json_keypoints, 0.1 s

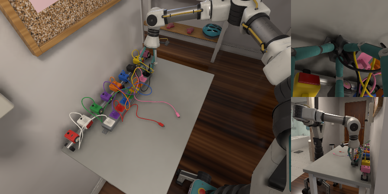R 620 -418 36, 0 30 -95, 1 95 30, 21, tips 0 -18 200, 14 8 199, -14 8 200. Base. Camera 277 201 681, 32 -53 -79, -88 -47 -4
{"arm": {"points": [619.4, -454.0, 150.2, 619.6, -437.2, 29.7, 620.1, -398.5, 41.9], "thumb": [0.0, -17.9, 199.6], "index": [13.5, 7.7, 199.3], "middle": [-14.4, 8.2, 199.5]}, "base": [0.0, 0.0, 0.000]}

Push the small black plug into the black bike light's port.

{"arm": {"points": [624.5, -449.0, 152.3, 621.1, -422.4, 34.9, 621.5, -403.3, 41.0], "thumb": [0.0, -0.8, 193.5], "index": [-5.9, -3.5, 191.0], "middle": [5.0, -2.9, 191.3]}, "base": [-0.1, 0.0, 0.000]}
